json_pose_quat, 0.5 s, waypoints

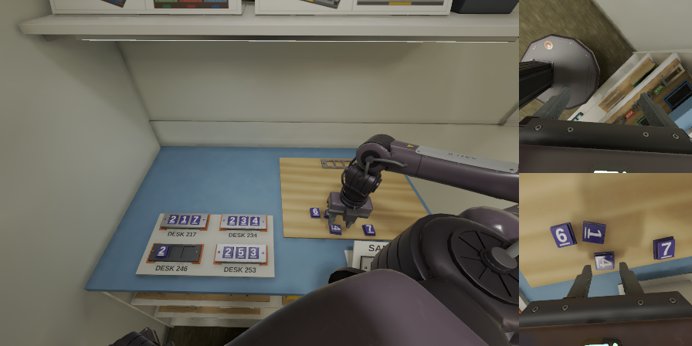R 258 -453 56, 0 0 -100, -69 -72 0, 44. L 240 121 30, 7 10 -99, 99 7 7, 110. Base. Head -34 46. Camera 118 -48 643, 57 -39 -72, -57 -82 0
{"right": {"position": [0.258, -0.453, 0.056], "rotation": [0.000, 0.928, -0.374, -0.002], "gripper": 0.044}, "left": {"position": [0.240, 0.121, 0.030], "rotation": [0.008, -0.678, -0.733, -0.058], "gripper": 0.110}, "base": [0.000, 0.000, 0.000], "head": [-0.602, 0.804]}

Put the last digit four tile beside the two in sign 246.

{"right": {"position": [0.258, -0.452, 0.028], "rotation": [0.001, 0.928, -0.373, -0.001]}}
